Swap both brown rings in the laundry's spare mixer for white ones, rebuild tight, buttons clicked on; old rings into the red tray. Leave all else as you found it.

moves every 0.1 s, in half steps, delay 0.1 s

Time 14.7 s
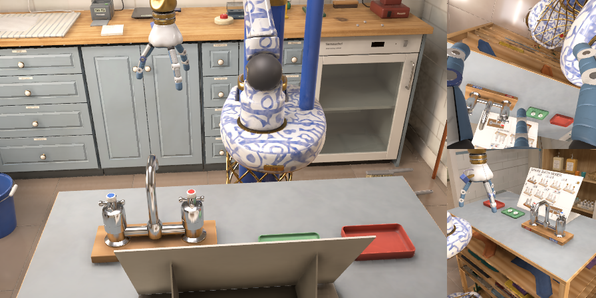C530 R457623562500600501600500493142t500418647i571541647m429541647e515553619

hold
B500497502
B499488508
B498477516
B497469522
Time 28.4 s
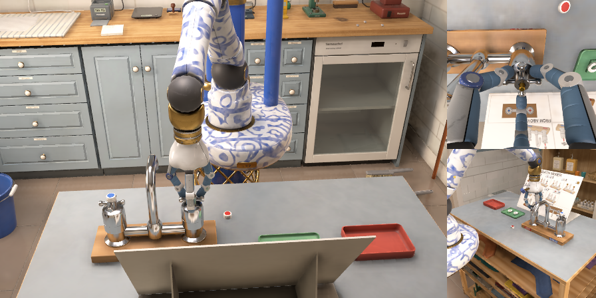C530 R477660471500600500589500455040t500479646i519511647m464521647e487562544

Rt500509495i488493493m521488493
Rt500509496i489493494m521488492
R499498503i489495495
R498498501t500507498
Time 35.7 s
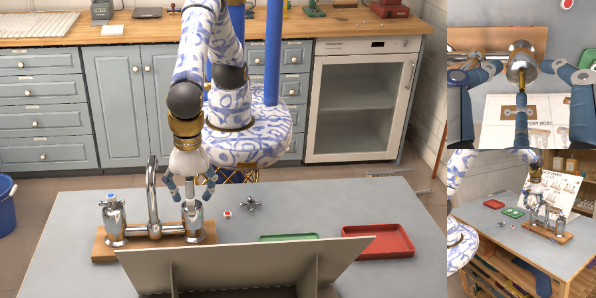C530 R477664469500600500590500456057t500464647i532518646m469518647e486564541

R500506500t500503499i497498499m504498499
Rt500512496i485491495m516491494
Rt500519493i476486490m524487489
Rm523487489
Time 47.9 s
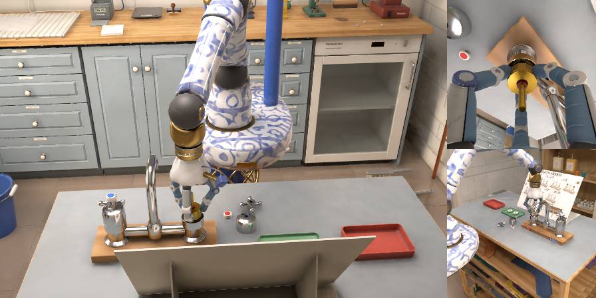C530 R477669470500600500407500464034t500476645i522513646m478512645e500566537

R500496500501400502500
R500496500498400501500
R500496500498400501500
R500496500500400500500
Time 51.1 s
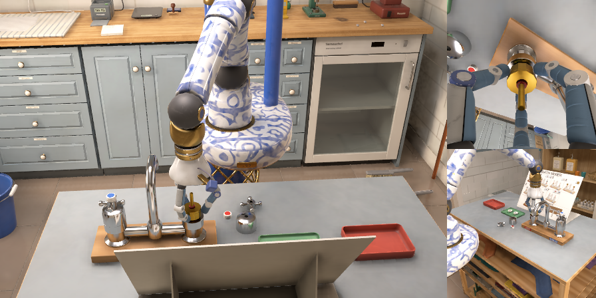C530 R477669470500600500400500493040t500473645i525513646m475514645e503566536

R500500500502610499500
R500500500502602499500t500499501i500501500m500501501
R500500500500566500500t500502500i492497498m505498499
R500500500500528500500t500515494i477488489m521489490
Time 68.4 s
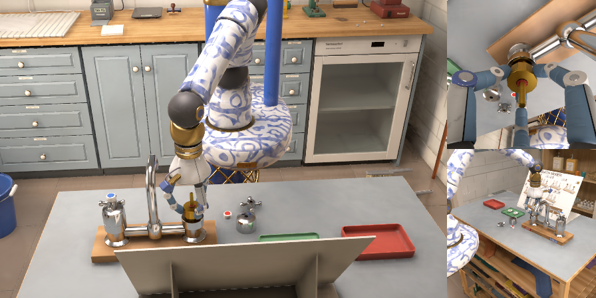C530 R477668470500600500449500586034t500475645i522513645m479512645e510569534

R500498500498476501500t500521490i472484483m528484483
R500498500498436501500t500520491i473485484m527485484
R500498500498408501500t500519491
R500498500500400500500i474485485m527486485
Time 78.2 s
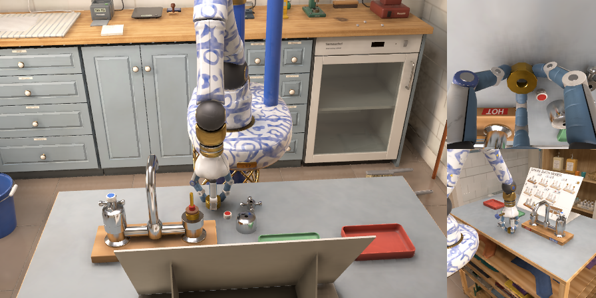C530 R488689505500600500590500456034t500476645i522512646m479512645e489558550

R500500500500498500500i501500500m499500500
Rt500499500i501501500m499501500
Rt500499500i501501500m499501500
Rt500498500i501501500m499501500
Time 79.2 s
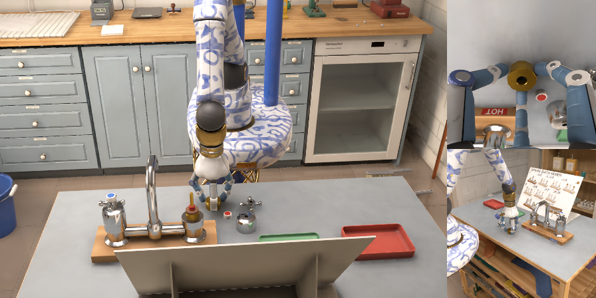C530 R488688505500600500590500457043t500471646i526515646m475515646e489557550

R498424490t500500501i499499501m500500501
R493414477t500501500i498499500m502499500
R488414461t500505499i495497498m505497498
R483418446t500501500i498499500m501499500
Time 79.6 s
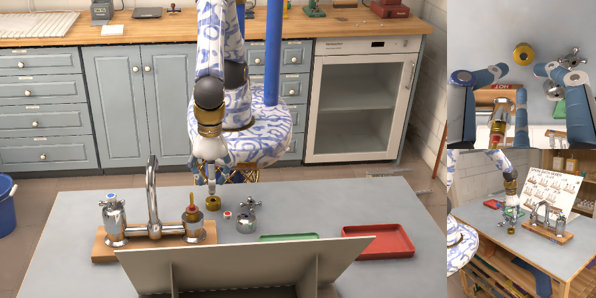C530 R487671502500600499590500456040t500471646i524514646m476514646e492552560

R481426436i501501501m499501501
R478436429502502499500t500498501
R476442421
R475454419m499500500
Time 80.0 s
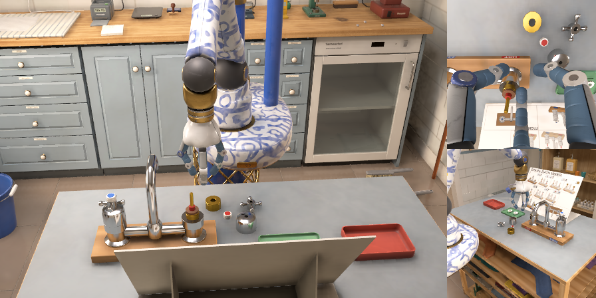C530 R483655487500600500590500456039t500472646i523514647m476514647e491553560

R476466421
R480486434
R485508454
R493528475
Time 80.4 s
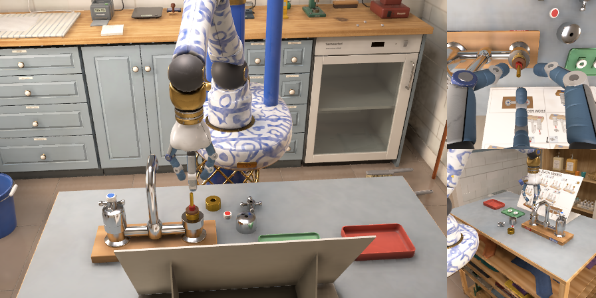C530 R478650473500600501590500456039t500472647i524514647m476514647e487559549

R498544490
R499562498
R499568498t500503500i497498500m503499500
R500556500t500505500i495497500m505498500
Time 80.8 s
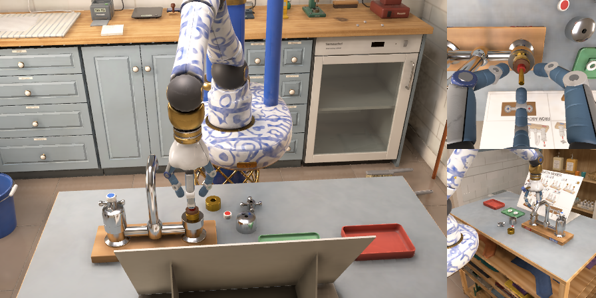C530 R477661470500600501590500456039t500472647i524514647m476514647e486562543

R500536500t500505500
R500516500t500505500i495497500m505497500
R500504500t500505500i496497500m505497500
Rt500503499i496497498m504497498
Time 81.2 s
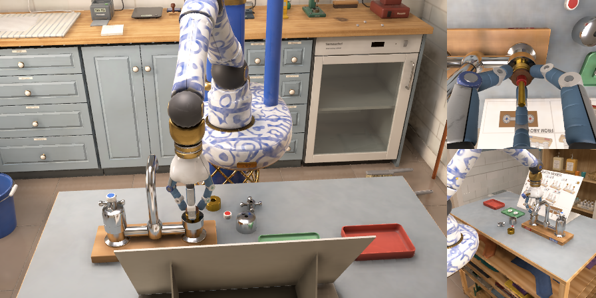C530 R477668470500600500590500456028t500478647i519511647m481511647e485565540

R500500500t500505497i492495496m507496496
Rt500507497i490494495m509494495
Rt500507497i491495496
R500498500i491496496
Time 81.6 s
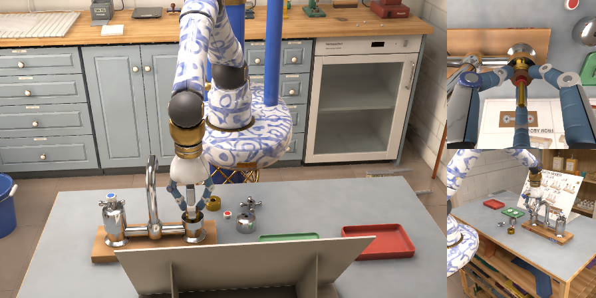C530 R477668470500600500590500456024t500479646i517509646m482510646e485565540

R500488500
R500474500
R501456502i491496496
R501444502
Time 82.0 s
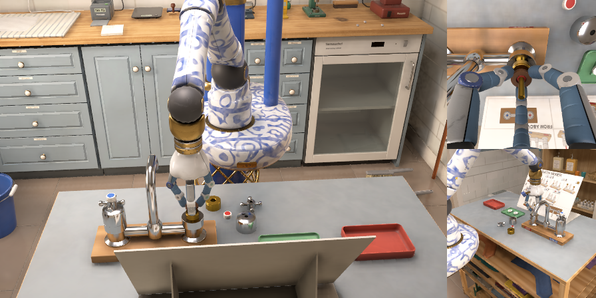C530 R477665470500600500590500456024t500479646i517509646m482510646e485564541

R499442503
R503446501t500507497i490495495m510494495
R515460499500502500500
R532476498500506500500
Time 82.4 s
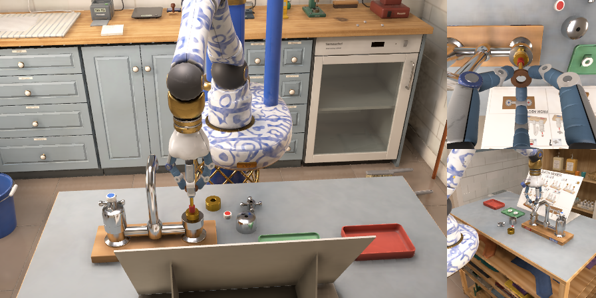C530 R478652470500600500589500455024t500480646i517509646m482510646e486561546

R556492498500510500500i490496496
R581504498500512500500
R596512497502512499500
R599518495502514499500
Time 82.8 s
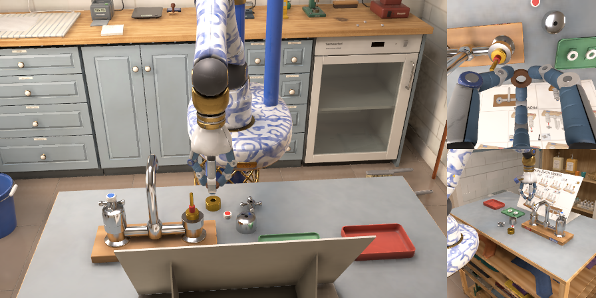C530 R492651469500600500586500449024t500480646i517510646m482510646e491559546

R599524495500514500500
R598526496499514498500
R598526496499514498500
R598528496499514498500
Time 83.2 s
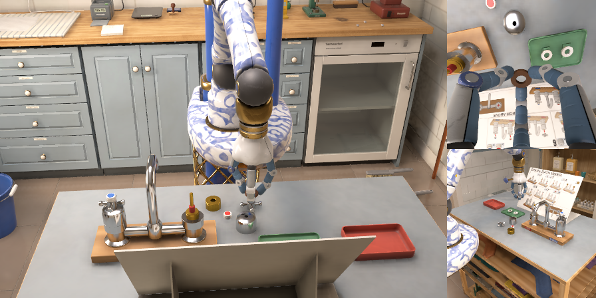C530 R514656468500600500580500440024t500480646i517510646m482510646e499561543

R598530496499514498500
R598530496499514498500
R598532496500514500500
R598532498500514500500
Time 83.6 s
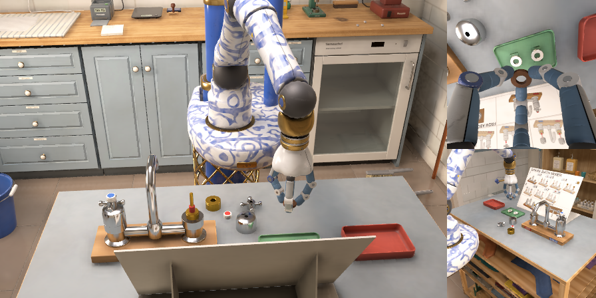C530 R536663467500600500573500431024t500480646i517510646m482510646e508566538

R598532496499514498500
R596534497499514498500
R596536497499514498500
R594536498499514498500
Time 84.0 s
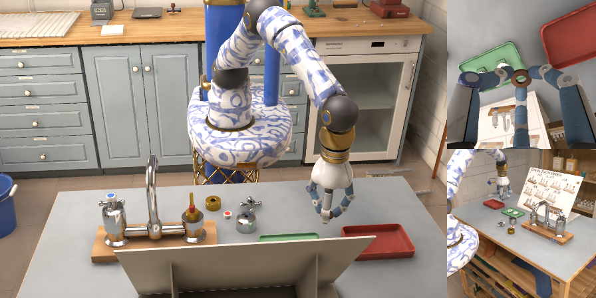C530 R557671466500600500565501424024t500480646i517510646m482510646e520573532

R590534498499514498500
R582532497499512498500
R561526498499510498500
R539518497
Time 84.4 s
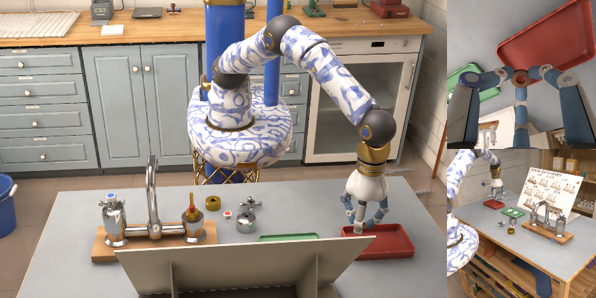C530 R576678465500600501557501418024t500480646i517510646m482510646e532584528

R517508499499502498500
R504502500
hold
hold
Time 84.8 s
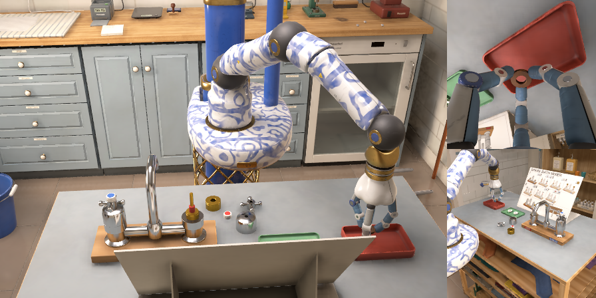C530 R580680465500600500555500417024t500480646i517510646m482510646e535588527

R500500500
hold
R500502500
hold
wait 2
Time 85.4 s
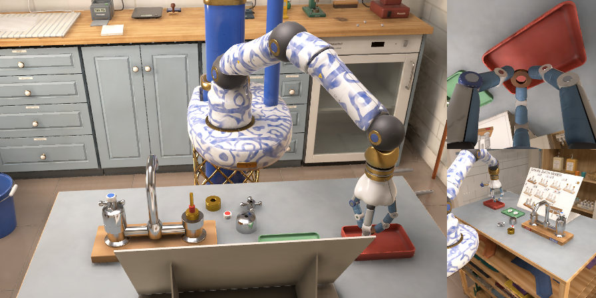C530 R580680465500600500555500417024t500480646i517510646m482510646e535588527

R494510505498502501500
R489522510
R492534506m511495496
R496540502
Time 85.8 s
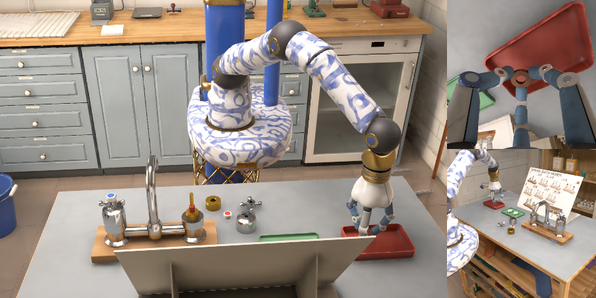C530 R578682466500600499555499416024t500480646i517510646m482510646e535587527

R500534500
R500522500t500506498i492497497m508496497
R500510500t500502499i497499499m503498499
R500504500t500499500i501500500m499500500
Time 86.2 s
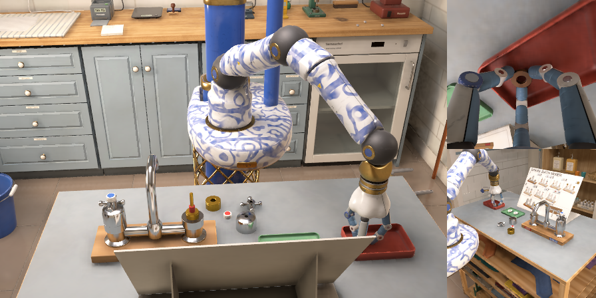C530 R578690466500600499555500416024t500480646i517510646m482511647e536590526

Rt500498500i501500500
Rt500498500i501501500m498501500
Rt500498500i502501500m497501500
Rt500498500i502502500m497502500
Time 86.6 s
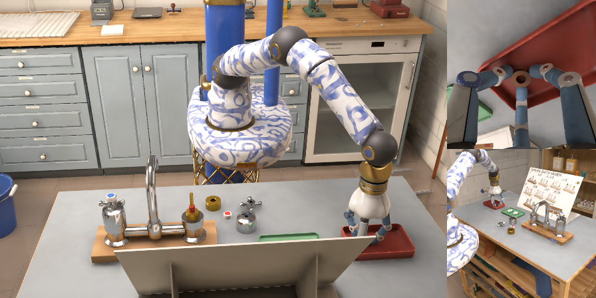C530 R578690466500600499555499416028t500477646i519510646m481511646e536590526

Rt500499500i502502500m497502500
R500496500t500498500i503502500m497502500
R500480500t500497500i505503500m495503500
R498462501500496500500i504502500m497502500
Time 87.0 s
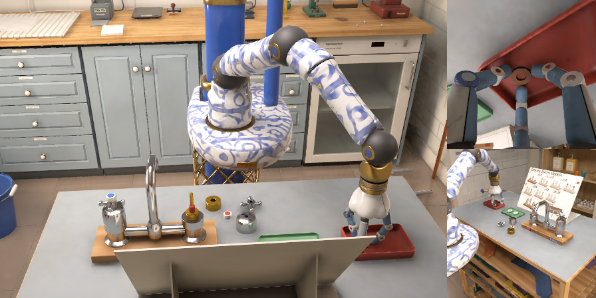C530 R578690466500600499555499416033t500476646i521512646m478513646e536590526

R489448501500490500500t500498500i502501500m499501500
R474446497500484500500
R446456492501474502500
R422470488501468502500
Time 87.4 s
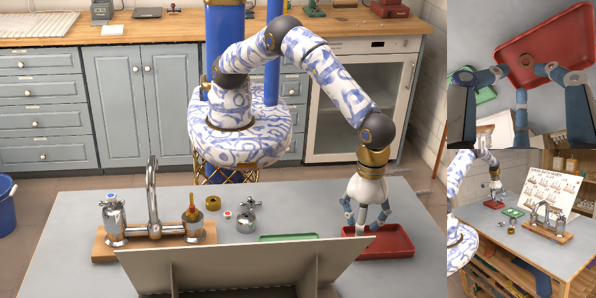C530 R574679466500600499563499422039t500473646i524514646m476514646e532584528

R405486487500464500500
R401502487500464500500
R407518486501464502500
R421532486501468502500
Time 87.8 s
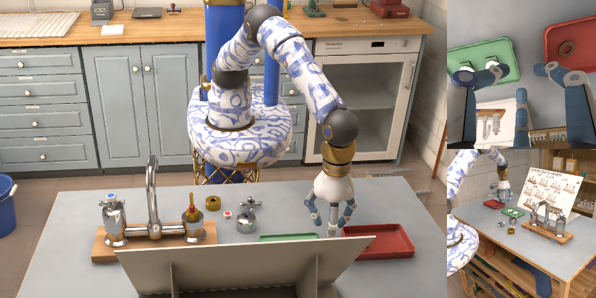C530 R553677463501600499581499442039t500473646i524514646m476514646e520578528

R452536492501478502500
R477530498501488502500
R493518499500494500500
hold
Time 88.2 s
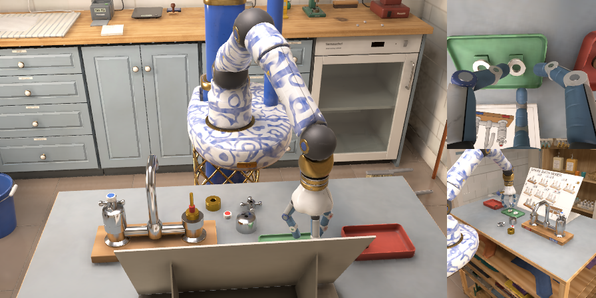C530 R544684462500600500589500455039t500473646i524514646m476514646e514579525

hold
R501500502
R493510503
R487518506t500502500i498499500m502499500
R489524505t500504500i496498500m507496500
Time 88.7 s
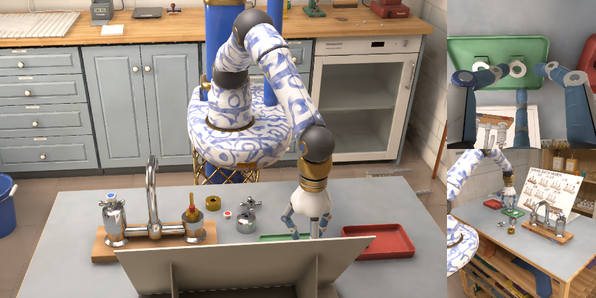C530 R544685462500600500589500455039t500473646i524514646m476514646e513579525

R495524503m504497500
R498514501t500504500i496498500m504497500
Rt500504500i496498500m504497500
Ri496498500m499500500
